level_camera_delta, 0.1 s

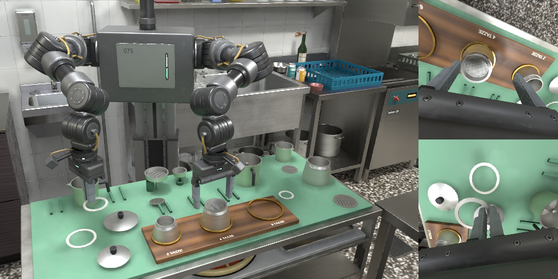R -320 590 888, 0 100 0, -72 0 69, 7. L 26 591 894, 0 100 -1, -84 -1 -54, 98. Base. Camera 727, 1 41 91, 100 -3 0

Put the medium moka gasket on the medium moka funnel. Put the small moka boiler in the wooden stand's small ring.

R500500500500500500497 L556498516501484499500 B500500500
